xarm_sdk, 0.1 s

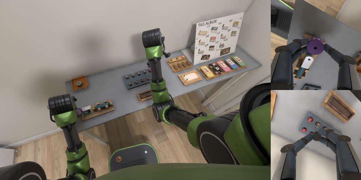R 578 -237 174, 0 -1 -100, -72 69 -1, 12, tips 0 -15 145, 12 13 146, -12 15 146. L 415 256 69, 0 0 -100, 89 46 0, 33, tips 0 26 145, 12 -24 146, -12 -25 146. Base. Camera 100 -15 722, 50 -12 -86, -22 -98 0
right.set_servo_cartesian([577.9, -236.9, 174.2, -179.6, -0.1, -133.9])
right.set_gripper_position(78)
right.move_thumb(0.0, -14.7, 144.6)
right.move_index(11.5, 13.4, 145.9)
right.move_middle(-11.5, 14.5, 145.8)
left.set_servo_cartesian([415.4, 255.9, 68.6, -180.0, 0.2, 117.5])
left.set_gripper_position(225)
left.move_thumb(0.0, 25.8, 144.9)
left.move_index(11.5, -24.2, 146.1)
left.move_middle(-11.5, -25.3, 146.2)
base.move(0.0, 0.0, 0.0)

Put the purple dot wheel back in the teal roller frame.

right.set_servo_cartesian([577.8, -237.0, 174.3, -179.6, -0.1, -133.9])
right.set_gripper_position(0)
right.move_thumb(0.0, -3.2, 140.0)
right.move_index(11.5, 6.1, 143.6)
right.move_middle(-11.5, 4.7, 142.2)
left.set_servo_cartesian([417.9, 235.6, 69.0, -180.0, 0.2, 117.5])
left.set_gripper_position(125)
left.move_thumb(0.0, 15.8, 141.8)
left.move_index(11.5, -16.1, 144.2)
left.move_middle(-11.5, -17.1, 144.3)
